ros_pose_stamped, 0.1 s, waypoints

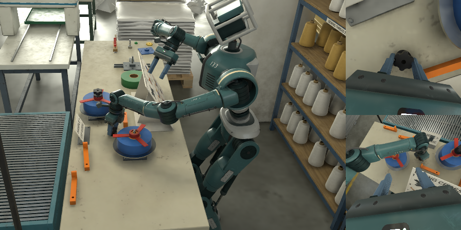R 378 8 336, 49 39 -78, 61 -79 -1, 66. L 588 7 21, 14 -11 -98, -53 -85 2, 44. Base. Camera 567 1613 1139, -14 -83 -54, -99 14 6
right_pose: {position: {x: 0.3782, y: 0.0083, z: 0.3356}, orientation: {x: -0.893, y: -0.304, z: -0.312, w: 0.113}}
right_gripper: {position: 0.0657}
left_pose: {position: {x: 0.5881, y: 0.0073, z: 0.0210}, orientation: {x: 0.958, y: -0.273, z: 0.084, w: 0.032}}
left_gripper: {position: 0.0442}
base: {forward: 0.0000, left: 0.0000, turn_left: 0.000}

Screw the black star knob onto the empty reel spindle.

right_pose: {position: {x: 0.3782, y: 0.0083, z: 0.3356}, orientation: {x: -0.893, y: -0.303, z: -0.311, w: 0.114}}
right_gripper: {position: 0.0649}
left_pose: {position: {x: 0.5776, y: 0.0199, z: 0.0886}, orientation: {x: 0.957, y: -0.274, z: 0.087, w: 0.034}}
left_gripper: {position: 0.0359}
base: {forward: -0.0004, left: 0.0003, turn_left: 0.000}
